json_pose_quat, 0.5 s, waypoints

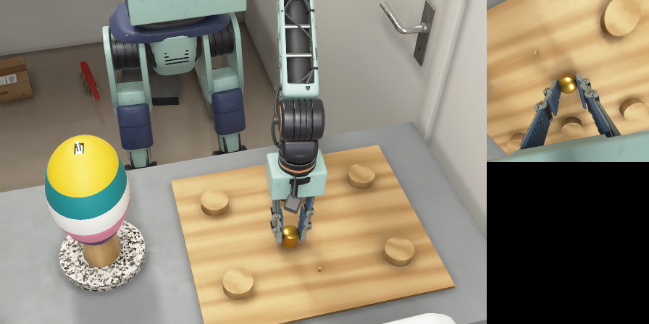R 666 108 50, -1 -1 -100, -10 -99 1, 32. Base. Camera 1441 -178 1065, -68 17 -71, 24 97 0
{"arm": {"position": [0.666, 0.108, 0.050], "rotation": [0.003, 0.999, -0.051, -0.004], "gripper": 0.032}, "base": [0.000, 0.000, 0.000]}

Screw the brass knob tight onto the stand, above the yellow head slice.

{"arm": {"position": [0.660, 0.076, 0.155], "rotation": [0.003, 0.999, -0.051, -0.003], "gripper": 0.000}}
